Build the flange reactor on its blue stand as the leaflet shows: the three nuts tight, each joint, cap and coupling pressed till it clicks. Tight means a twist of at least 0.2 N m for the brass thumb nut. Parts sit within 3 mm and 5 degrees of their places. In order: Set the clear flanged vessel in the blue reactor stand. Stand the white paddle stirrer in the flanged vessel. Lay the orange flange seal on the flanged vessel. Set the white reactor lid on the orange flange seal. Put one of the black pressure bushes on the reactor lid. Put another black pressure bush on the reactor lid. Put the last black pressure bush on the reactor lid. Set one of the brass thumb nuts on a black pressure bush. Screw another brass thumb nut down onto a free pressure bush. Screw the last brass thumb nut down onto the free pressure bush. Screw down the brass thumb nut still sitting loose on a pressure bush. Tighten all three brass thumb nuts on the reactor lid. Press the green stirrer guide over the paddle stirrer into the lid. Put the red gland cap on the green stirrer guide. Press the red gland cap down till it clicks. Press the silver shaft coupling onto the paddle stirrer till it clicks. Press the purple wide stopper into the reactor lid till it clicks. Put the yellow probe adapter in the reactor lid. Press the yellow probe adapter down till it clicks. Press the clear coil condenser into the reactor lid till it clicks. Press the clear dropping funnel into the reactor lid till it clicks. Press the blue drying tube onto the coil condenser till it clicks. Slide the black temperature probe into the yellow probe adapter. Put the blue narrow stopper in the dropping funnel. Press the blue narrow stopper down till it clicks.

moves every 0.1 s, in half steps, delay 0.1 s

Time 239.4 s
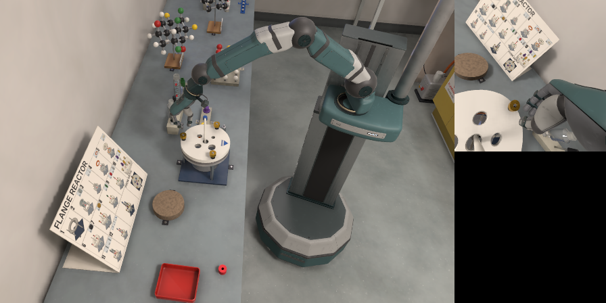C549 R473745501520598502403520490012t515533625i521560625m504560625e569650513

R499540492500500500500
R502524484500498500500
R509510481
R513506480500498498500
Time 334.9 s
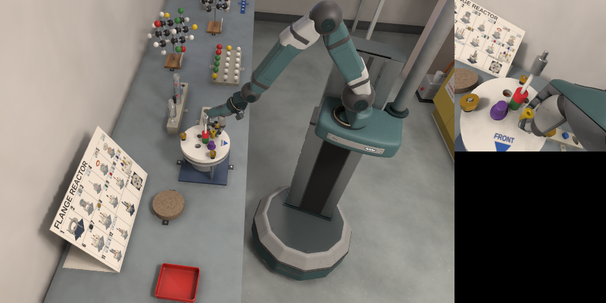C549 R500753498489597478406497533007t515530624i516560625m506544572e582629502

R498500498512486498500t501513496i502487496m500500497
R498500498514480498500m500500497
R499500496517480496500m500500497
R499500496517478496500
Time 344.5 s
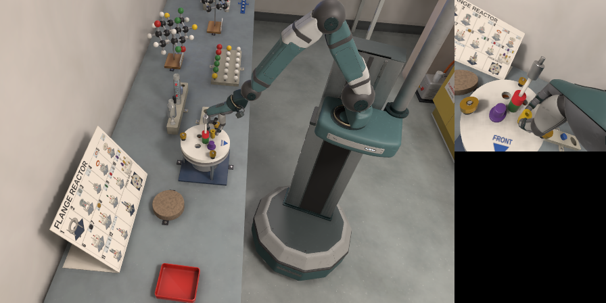C549 R500750499489597479406497533007t515531624i516560625m506544566e584628502

R500504500t506542477i509460475m500501498
R500512500t506542477i509459474
R500518500m500500498
R500520500m500500499
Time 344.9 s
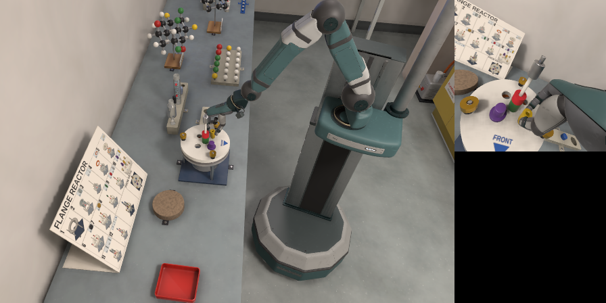C549 R500751499489597479406496533005t516532624i516560625m506545564e583629502

R500524498
R500528498
R500528500
hold
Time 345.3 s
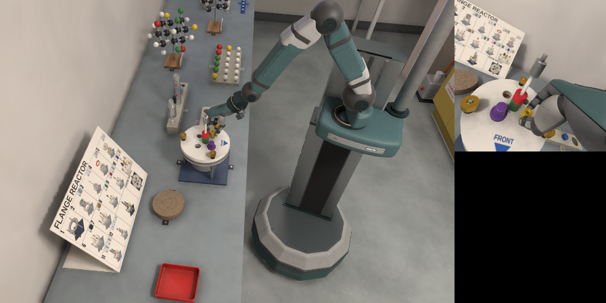C549 R500752498488597479406495533005t517533623i516560625m506545563e582629502

hold
hold
R500524500496506499500
R502524500492510501500
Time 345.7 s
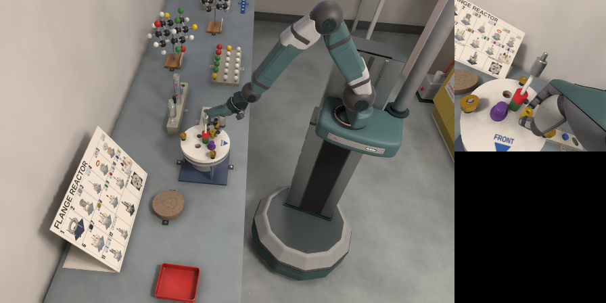C549 R500752498487597478406495534005t517532624i516560625m506545563e582630502

R502524500490512502500
R502524502491510503500
R500524502494506499500
hold
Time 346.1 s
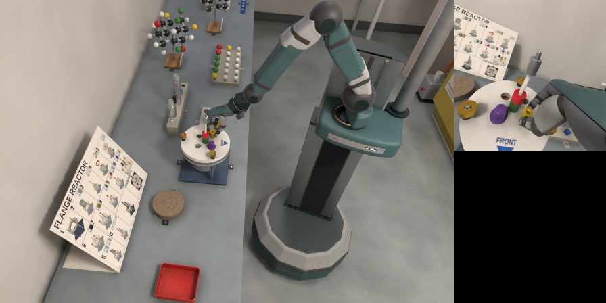C549 R500752498483595473409495541005t516532623i516560625m506545563e582630502

hold
R500524500496504499500
R502524502491510503500
R502524502491510503500
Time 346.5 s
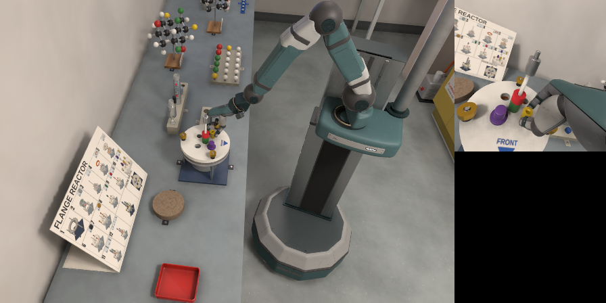C549 R500752498481594471410495544005t516532623i516560625m506545563e582630502

R500524502492510501500
hold
hold
hold
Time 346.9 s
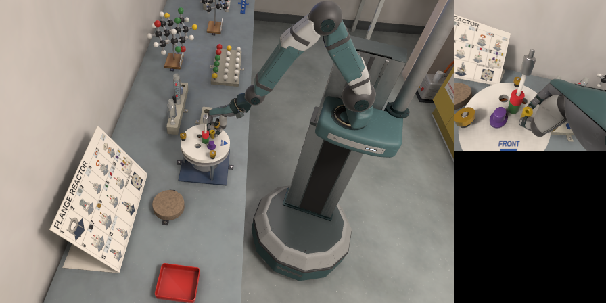C549 R500752498478592468412496548005t516532623i516560625m506545563e581630502

R500522500496504501500
R500522502493508503500
R500522502491510503500
R500522502491510503500
hold
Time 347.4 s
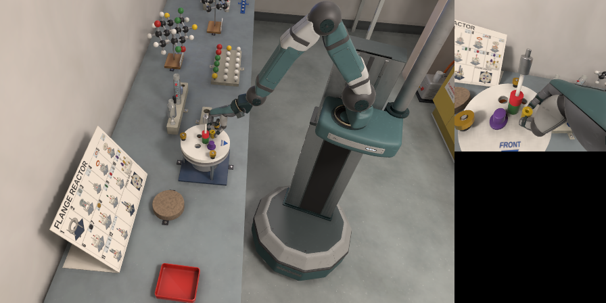C549 R500753498474590465415496552005t515532623i516560625m506545563e581630502

hold
hold
R498518500505494495500
R498516500511488492500
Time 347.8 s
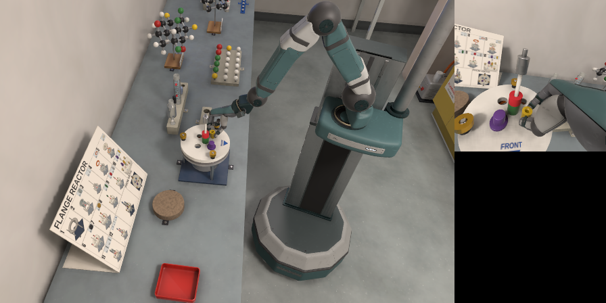C549 R500753498472589464416496554005t516532623i516560625m506545563e581630502

R498512500513486492500
R498510500515484492500
R498508500516484490500
R498506498516482490500
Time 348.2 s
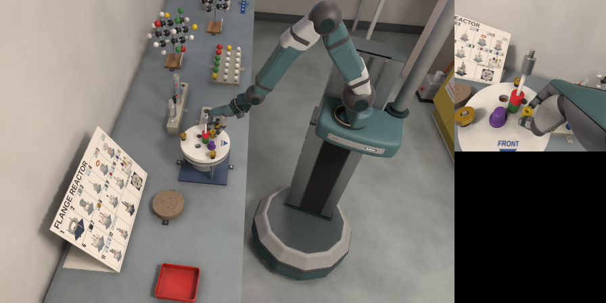C549 R500752499480594471410495544005t517532624i516560625m506545563e582630502

R498504498513484492500
R500504498511486494500
hold
R500504500504496499500
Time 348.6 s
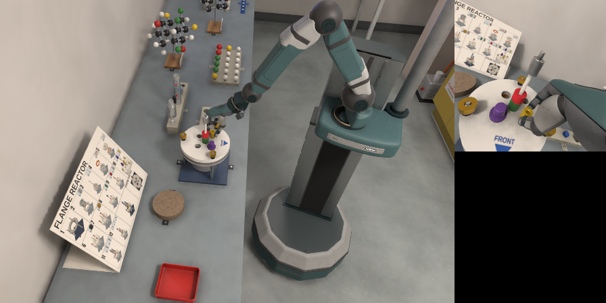C549 R500752499487597478406496534005t518532624i516560625m506545563e583629502

hold
hold
R502506498502496498500
R502508498507492497500
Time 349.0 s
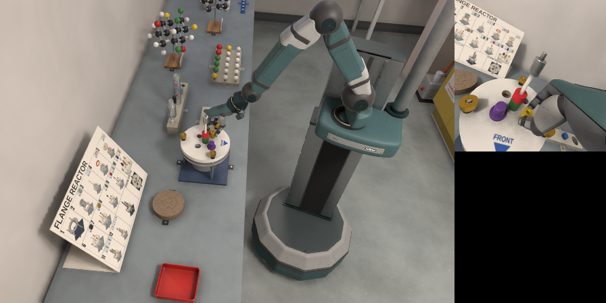C549 R500752499488597478406495533005t518532624i516560625m506545563e583629502

R502510498507492497500
R504510499507492497500
hold
hold
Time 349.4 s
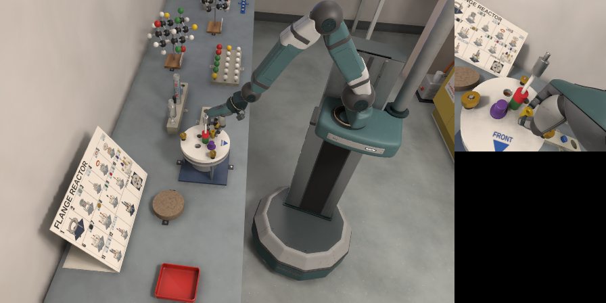C549 R501752499490598482404495528005t518532624i516560625m506545563e583629502

R502510498505494497500t501541478i509458474
R502510498509488495500
R502510498509490495500
hold
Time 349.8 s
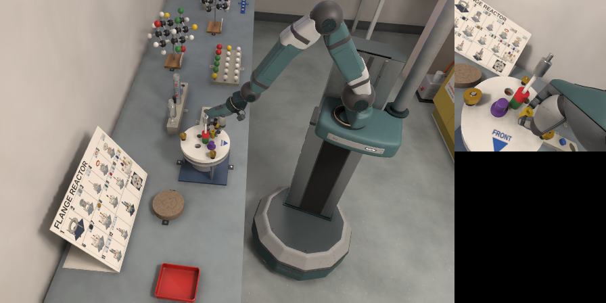C549 R500752499492599486403495523005t518532624i516560625m506545563e583629501

hold
R502510498502496498500
R502510498507492497500
R502510498507490497500
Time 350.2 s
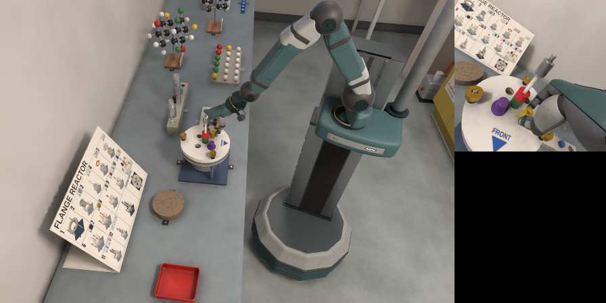C549 R500752498492599487402495521005t518532624i516560625m506545563e583629501

R502510498507492497500
hold
hold
R504510499504496499500
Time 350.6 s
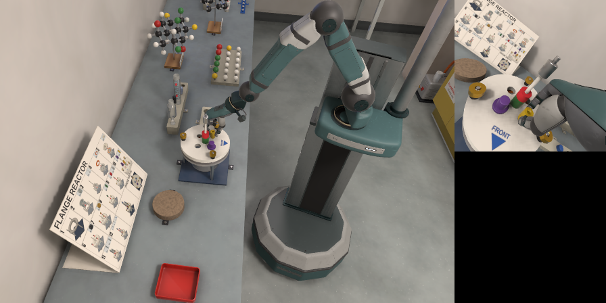C549 R500752498494599490401495516005t518532624i516560625m506545563e583629501

R502510498507492497500
R502510498507490497500
R502510498507492497500
hold
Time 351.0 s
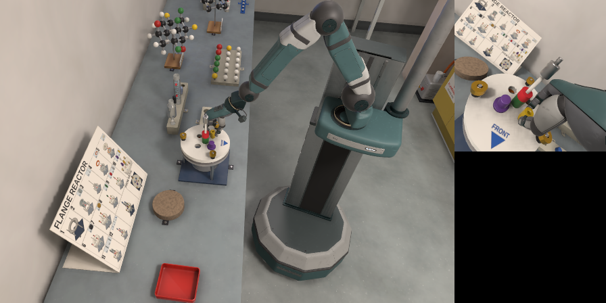C549 R500752498494600493401495511005t518532624i516560625m506545563e583629501

R504510501502498498500
hold
hold
R502506500
R502500500
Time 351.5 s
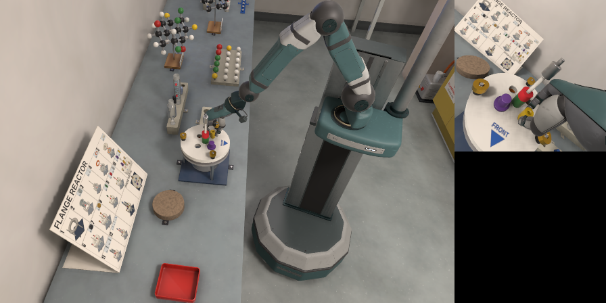C549 R501752498494600494401495510005t518532624i516560625m506545563e583629501

R502496500
R502492500
R502494502496506499500t501541478i509458473
R502496502490514501500
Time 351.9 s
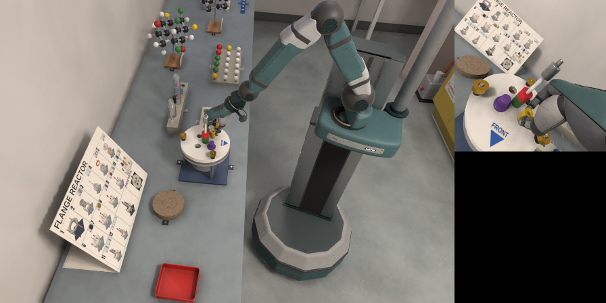C549 R501751498495600494401496510005t517532624i516560625m506545563e584629501

R503496505488516502500
R501496504490516502500
R502496502494510501500
hold
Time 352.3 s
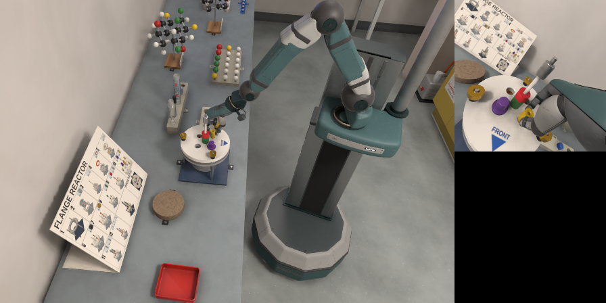C549 R501751498493599487402496521005t514532624i516560625m506545563e584629501

R502496502500500500500
hold
Rt504533485i506466482
Rt501512497i502488496
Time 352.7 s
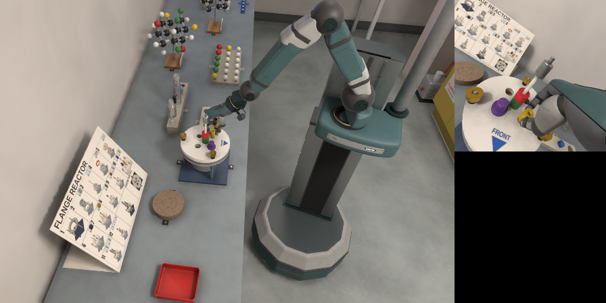C549 R501751498493599486402496522005t513532623i516560625m506545563e584629501

Rt500499500i500501500
Rt500497500i499503500
Rt500496499i499505500
Rt501494500i499507500m500498503
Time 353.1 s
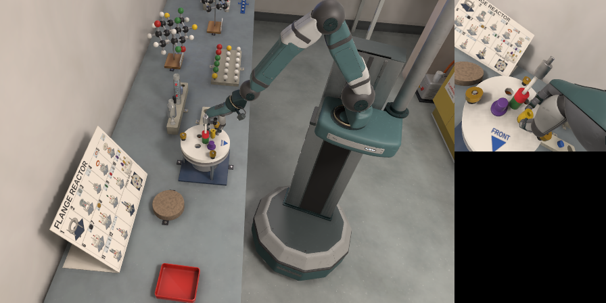C549 R501751499493599486402496522010t513529624i516563626m506545563e584628501

Rt502496500i500505499m500499503
Rt502498501i500502500m500499507
R500502500498502500500t501500501m500500506
R500502500496506501500m500500506
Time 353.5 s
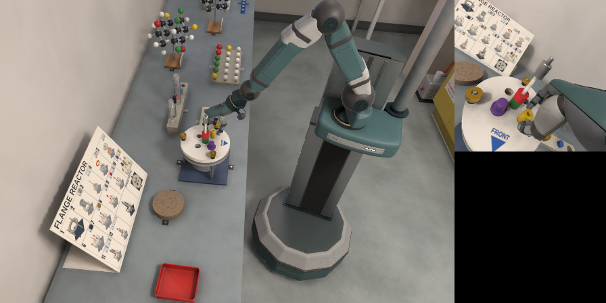C549 R501751499493599486402496522016t515525624i515568625m507543568e584628501

R500504500491512503500t500501500m500500505
R502504502487516504500m500500502
R502502502485518504500m500500502
R500500502487516504500
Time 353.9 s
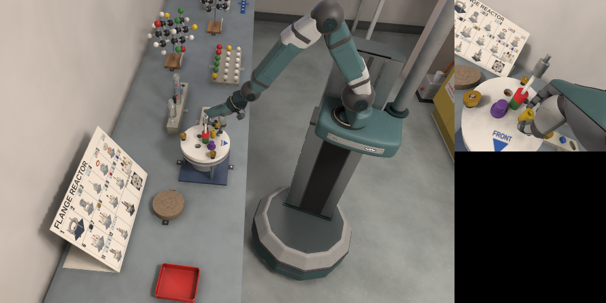C549 R501752499490597480405496531015t515526624i515568626m507543573e583629502

R500500502489514504500
R500500502491510503500
hold
hold
